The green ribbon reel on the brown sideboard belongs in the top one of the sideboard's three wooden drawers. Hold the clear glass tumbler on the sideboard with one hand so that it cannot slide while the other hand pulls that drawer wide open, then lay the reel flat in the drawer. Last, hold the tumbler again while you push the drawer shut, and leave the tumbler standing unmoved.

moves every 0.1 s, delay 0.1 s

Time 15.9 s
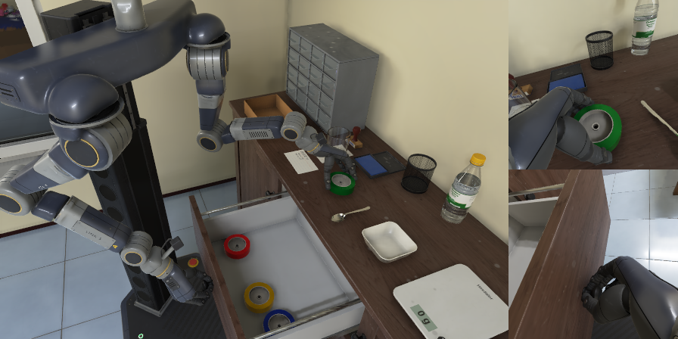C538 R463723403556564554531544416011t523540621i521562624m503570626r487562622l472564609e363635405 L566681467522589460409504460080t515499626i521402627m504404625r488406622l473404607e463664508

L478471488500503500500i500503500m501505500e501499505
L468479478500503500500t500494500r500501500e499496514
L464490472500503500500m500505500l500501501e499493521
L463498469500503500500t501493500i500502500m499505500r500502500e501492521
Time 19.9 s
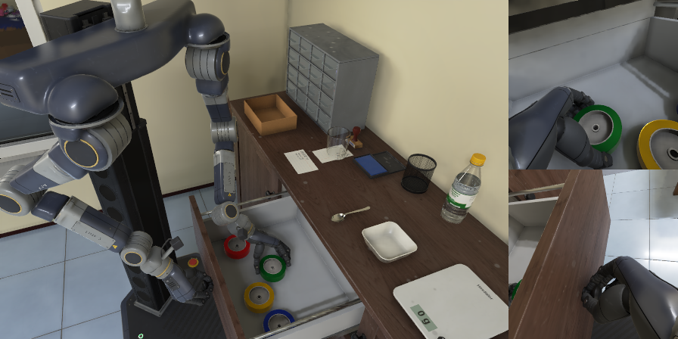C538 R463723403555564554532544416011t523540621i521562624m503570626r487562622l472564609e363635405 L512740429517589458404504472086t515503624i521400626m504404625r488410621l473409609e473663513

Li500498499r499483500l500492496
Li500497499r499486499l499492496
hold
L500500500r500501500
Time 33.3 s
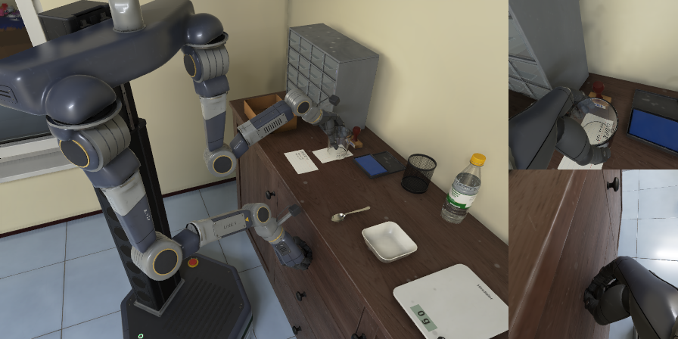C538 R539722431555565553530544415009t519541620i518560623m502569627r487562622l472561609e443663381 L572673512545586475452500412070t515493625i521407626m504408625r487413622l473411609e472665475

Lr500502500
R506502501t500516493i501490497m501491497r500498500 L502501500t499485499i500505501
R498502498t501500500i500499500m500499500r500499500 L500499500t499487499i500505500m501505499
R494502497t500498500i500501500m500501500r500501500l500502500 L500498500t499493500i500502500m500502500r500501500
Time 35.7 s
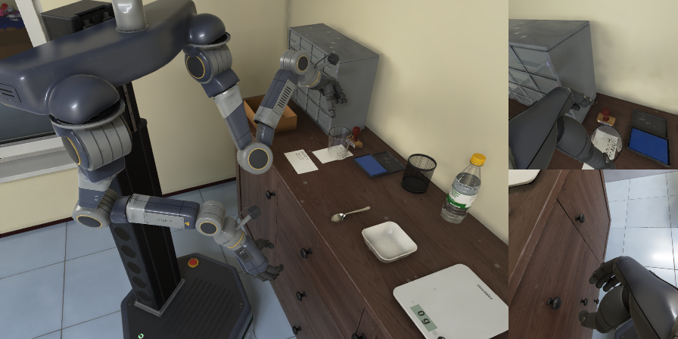C538 R512702410556563554531544416048t515516624i521578626m504578625r488578622l472581610e396658416 L568642514545586476453500412096t515512623i521399626m504394625r487393621l472396602e498655462

hold
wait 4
L498500500
R499499500
hold
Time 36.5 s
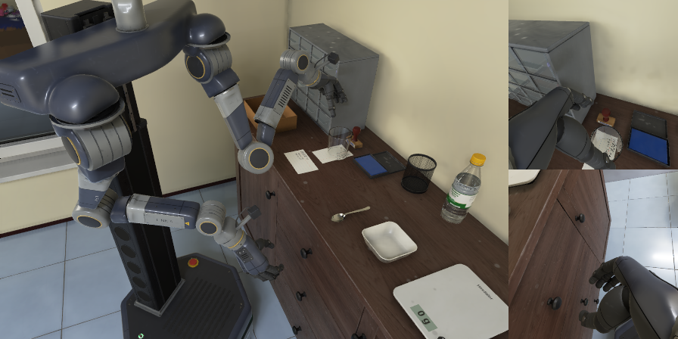C538 R512702410556563554531544416048t515516624i521578626m504578625r488578622l472581610e396658416 L568642514545586476452500412096t515512623i521399626m504394625r487393621l472396602e499654462

hold
hold
hold
hold
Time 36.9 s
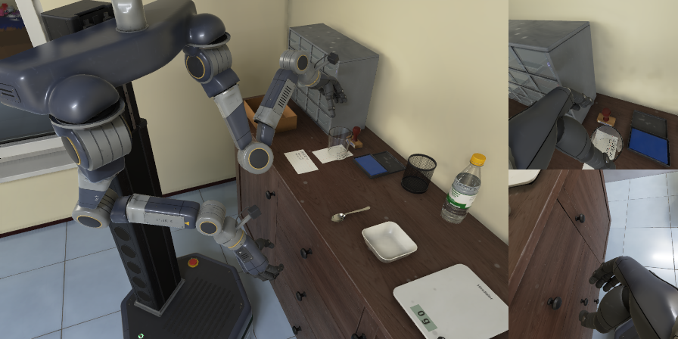C538 R512702410556563554531544416048t515516624i521578626m504578625r488578622l472581610e396658416 L568642514545586476452500412096t515512623i521399626m504394625r487393621l472396602e498655462

hold
hold
hold
hold
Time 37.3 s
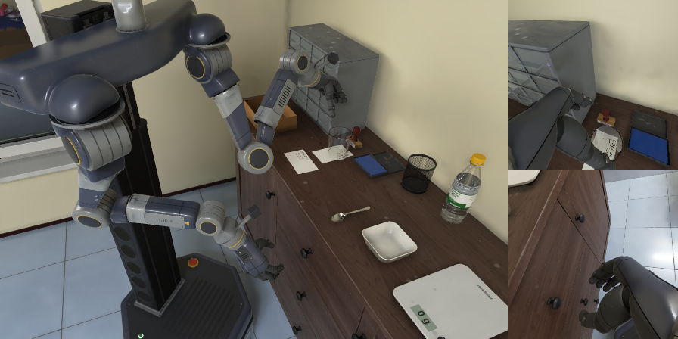C538 R512702410556563554531544416048t515516624i521578626m504578625r488578622l472581610e396658416 L568642514545586476452500412096t515512623i521399626m504394625r487393621l472396602e498654462

done
